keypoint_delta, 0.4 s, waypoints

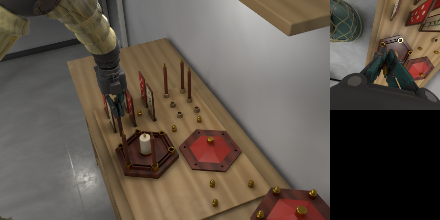R -194 756 903, 1 100 0, 93 -1 38, 8. Base. Camera 974, -3 65 76, 100 5 0

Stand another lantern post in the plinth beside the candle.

R493521495505499502491500496 B500500500
